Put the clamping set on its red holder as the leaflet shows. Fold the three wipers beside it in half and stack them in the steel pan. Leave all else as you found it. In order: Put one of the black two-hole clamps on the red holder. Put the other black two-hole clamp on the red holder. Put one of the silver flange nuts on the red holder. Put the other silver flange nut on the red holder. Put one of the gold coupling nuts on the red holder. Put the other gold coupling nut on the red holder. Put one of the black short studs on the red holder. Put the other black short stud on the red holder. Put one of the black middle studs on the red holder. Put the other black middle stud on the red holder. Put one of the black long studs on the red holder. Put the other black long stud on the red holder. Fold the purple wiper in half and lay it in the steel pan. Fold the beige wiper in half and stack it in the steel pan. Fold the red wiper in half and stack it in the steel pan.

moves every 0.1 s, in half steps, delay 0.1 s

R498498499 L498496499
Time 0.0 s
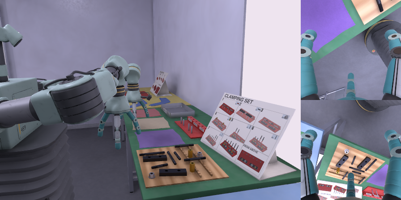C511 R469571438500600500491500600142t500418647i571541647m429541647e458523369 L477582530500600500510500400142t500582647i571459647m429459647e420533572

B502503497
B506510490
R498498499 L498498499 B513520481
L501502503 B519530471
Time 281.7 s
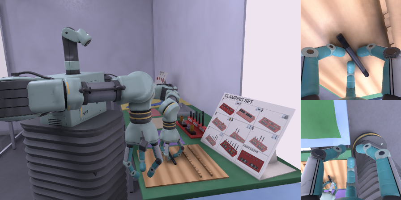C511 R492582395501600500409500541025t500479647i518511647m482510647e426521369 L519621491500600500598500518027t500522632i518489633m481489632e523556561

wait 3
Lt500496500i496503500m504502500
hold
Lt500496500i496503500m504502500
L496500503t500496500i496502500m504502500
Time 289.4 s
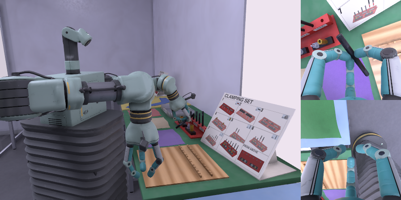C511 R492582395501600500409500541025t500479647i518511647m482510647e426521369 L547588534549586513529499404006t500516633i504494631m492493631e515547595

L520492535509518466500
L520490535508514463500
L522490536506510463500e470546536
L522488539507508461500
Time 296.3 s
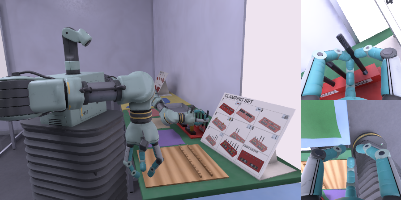C511 R492582395500600500409500541025t500479647i518511647m482510647e426521369 L582596566599509515515500401006t500516632i504494631m492493631e495567617

Lt500505501i514495502m490496503
Lt500505501i514495502m491496503
Lt500503500i506498501m496498501
Lt500501500i502500500
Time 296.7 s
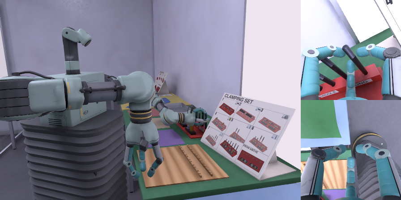C511 R492582395501600500409500541025t500479647i518511647m482510647e426521369 L582596565599509515515500401026t500521633i519489633m482490633e495567617

hold
Li499500500
L497498501
hold
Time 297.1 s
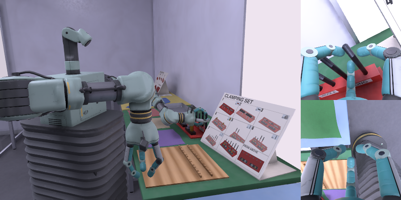C511 R492582395500600500409500541025t500479647i518511647m482510647e426521369 L582596565599509515515500401027t500522633i519489633m482489632e495567617

hold
hold
hold
L497500501
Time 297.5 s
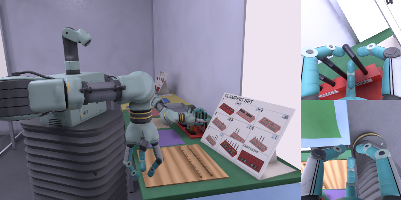C511 R492582395500600500409500541025t500479647i518511647m482510647e426521369 L582596566599509515515500401027t500522633i519489633m482489632e495567617

Lm499499501
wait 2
L496486500
L489474499
L474460498
L456456497m500501500
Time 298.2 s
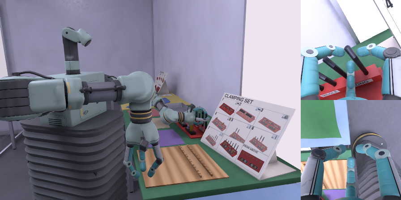C511 R492582395500600500409500541025t500479647i518511647m482510647e426521369 L581594565599509515515500401028t500522633i519489633m481489633e495566617

L441454496
L432454496499500502500
L430460495500500509500
L434468497497498519500
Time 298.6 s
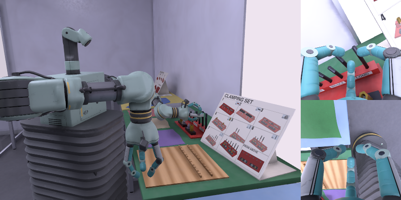C511 R492582395500600500409500541025t500479647i518511647m482510647e426521369 L571587565598510514514500401027t500522633i519489633m481489633e492564620

L445482498496498529500
L457492500495498536500
L468500501495500540500
L472502501495500540500
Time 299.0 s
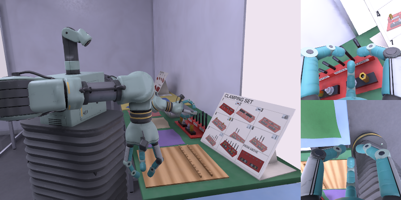C511 R492582395501600500409500541025t500479647i518511647m482510647e426521369 L562585564595527515515500401027t500522633i519489633m481490633e490560623

L475502500494498542500
L475502500492494541500
L478500500492490541500
L478502500491486538500
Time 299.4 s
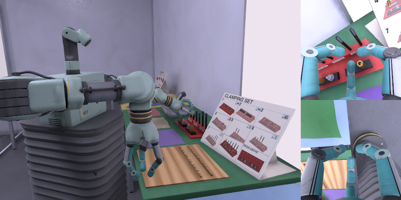C511 R492582395500600500409500541025t500479647i518511647m482510647e426521369 L558587565586549515517500401027t500522633i519489633m481490633e491556624

L478500500491484538500
L478502500491482538500
L478500500489480537500
L478502500489480535500
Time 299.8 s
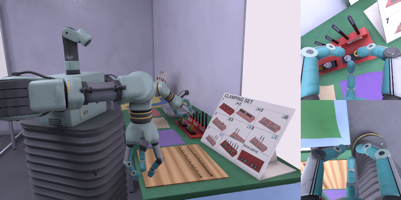C511 R492582395500600500409500541025t500479647i518511647m482510647e426521369 L554588565571568519526499404027t500522633i519489633m481490633e494553622

L478500500489478535500
L479502500490476533500
L478500500488476532500
L478502500486474531500
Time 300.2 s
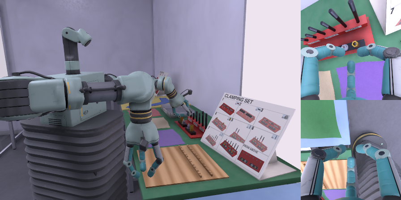C511 R492582395501600500409500541025t500479647i518511647m482510647e426521369 L551589565553582522539499408027t500522633i519489633m481490633e498550619

L477500501484474530500
L477502501484474530500
L475500500483474527500
L475502500482472526500
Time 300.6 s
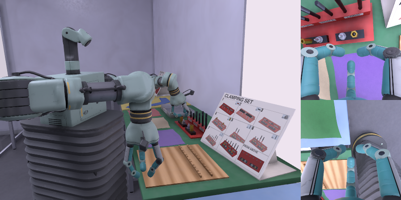C511 R492582395501600500409500541025t500479647i518511647m482510647e426521369 L547590565537591521551499414027t500522633i519489633m481490633e500547617

L472502501483470525500
L472504501481470524500
L470502502481470524500
L468504501479470523500
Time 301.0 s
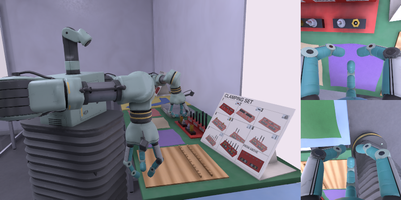C511 R492582395501600500409500541025t500479647i518511647m482510647e426521369 L542591565519597516565499424027t500522633i519489633m481490633e500545618

L465504502481470519500
L461506502480468517500
L456506502485470512500
L454506501488472510500
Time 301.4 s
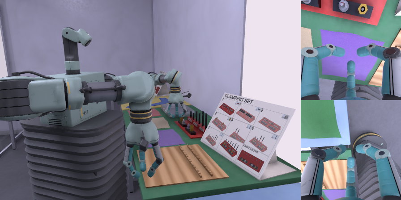C511 R492582395500600500409500541025t500479647i518511647m482510647e426521369 L535592565504600505579500439027t500522633i519489633m481490633e497544621

L460504499493476505500
L469504499495482504500
hold
hold
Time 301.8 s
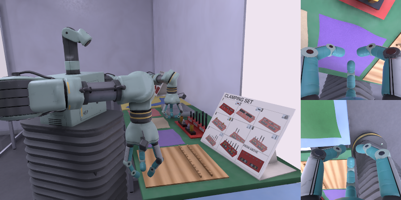C511 R492582395501600500409500541025t500479647i518511647m482510647e426521369 L529593564500600500587500451027t500522633i519489633m481490633e493544624

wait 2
L498496499
L498496495 B500501502
L499496488 B500502503
L501498485500502500500 B500503505
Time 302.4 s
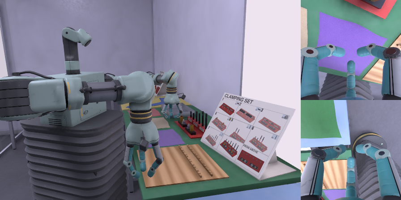C511 R492582396500600500409500541025t500479647i518511647m482510647e427521369 L529593564500600500587500451027t500522633i519489633m481490633e493544624

L502498479500504500500 B499504507
L502498474 B499505509
L503498468498506499500 B499506510
L504498462498506499500 B499506512
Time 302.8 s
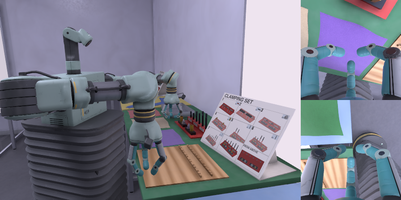C511 R495582399500600500408500539025t500479647i518511647m482510647e430521371 L529593565500600500587500451027t500522633i519489633m481490633e493544625

L508498455500506500500 B499507514
L506498449500506500500 B499508515
L508498446500508500500 B499509516
L508498441500510500500 B498510518
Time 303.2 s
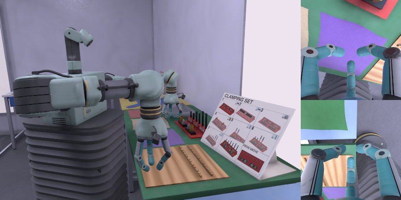C511 R499582405501600500407500536025t500479647i518511647m482510647e435521375 L528594565500600500588500452027t500522633i519489633m481490633e495545626

L510496438500510500500 B498511520
L509496432500510500500 B498511521
L509498430498510499500 B499511521
L510498424499510497500 B498512522
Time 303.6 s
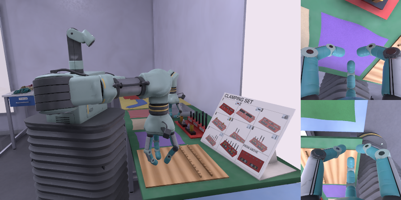C511 R506582415500600500405500531025t500479647i518511647m482510647e443521381 L528593566500600500587501451027t500522633i519489633m481490633e497545628

L512498421501510498500 B498513523
L512496421500512500500 B498513524
L512496421500512500500 B498513525
L512498416498512499500 B498514525
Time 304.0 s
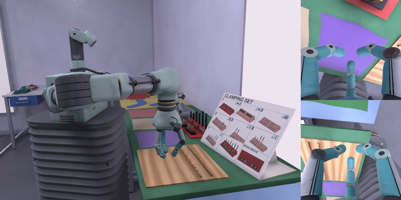C511 R512582425500600500403500525025t500479647i518511647m482510647e453521389 L528594566500600500588500452027t500522633i519489633m481490633e499546628

L512498413498512499500 B498514525
L513498414498512499500 B498514525
L513498414500512500500 B498514526
L512496413500512500500 B498514526
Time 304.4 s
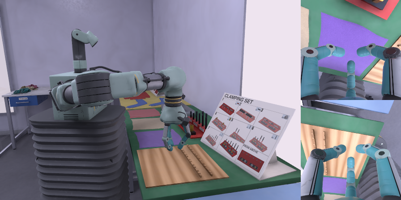C511 R519582441500600500401500517025t500479647i518511647m482510647e462521398 L528594566500600500588500452027t500522633i519489633m481490633e499546629

L512496416500512500500 B498514526
L512498416498512499500 B498514525
L512498416499512497500 B498514525
L511498418498512499500 B497513524
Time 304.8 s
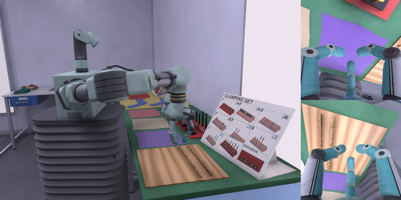C511 R525582455500600500400500510025t500479647i518511647m482510647e471521409 L529593566500600500588501452027t500522633i519489633m481490633e499545629

L512496421500512500500 B498512523
L510496424500512500500 B498512523
L510496426501512498500 B498512522
L509498430499510497500 B498512521
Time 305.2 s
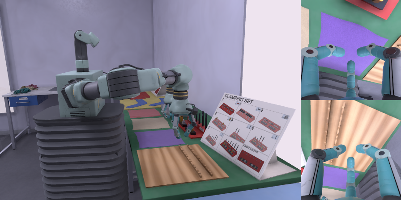C511 R529582468501600500400500503025t500479647i518511647m482510647e479521418 L528593566499600500588501452027t500522633i519489633m481490633e498545628

L509498435498510499500 B499511519
L509498439498508499500 B499510519
L508498441500508500500 B498509517
L507498447500508500500 B498509516
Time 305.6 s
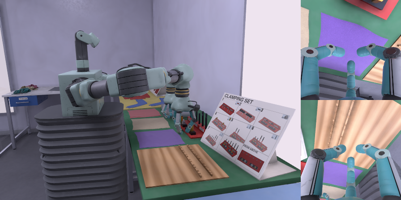C511 R532582480500600500400500497025t500479647i518511647m482510647e485521427 L529594566500600500587500452027t500522633i519489633m481490633e496545627

L505496451500508500500 B499508514
L505496460 B499507513
L505498464499506497500 B499506511
L503498468 B499505509
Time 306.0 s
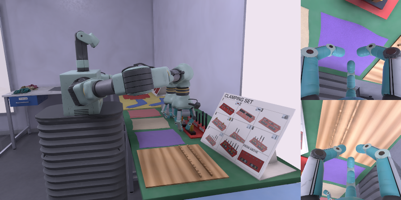C511 R534582489500600500400500493025t500479647i518511647m482510647e489521434 L528594565499600500587501451027t500522633i519489633m481490633e494545626

L502498474500504500500 B500504508
L502496479500502500500 B500503506
L500496487500502500500 B500502504
hold
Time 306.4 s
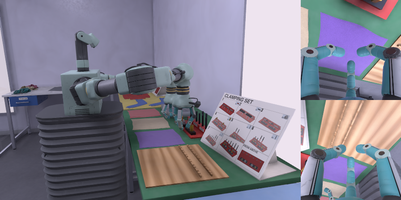C511 R535582494500600500400500491025t500479647i518511647m482510647e491521438 L529594565500600500587500452027t500522633i519489633m481490633e493545625

L497496496
hold
L497498501
hold
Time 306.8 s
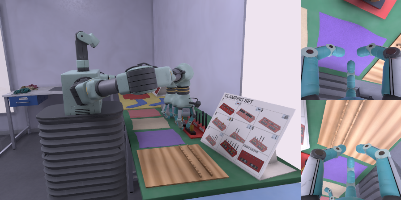C511 R535582494500600500400500490025t500479647i518511647m482510647e491521438 L529593564500600500587500451027t500522633i519489633m481490633e493545624

hold
L497496501t500501501i501499501m499499501
L497496501t500513510i511494510m489493510
Lt500534516i530483516m470482516
Lt500549513i543476514m458475513
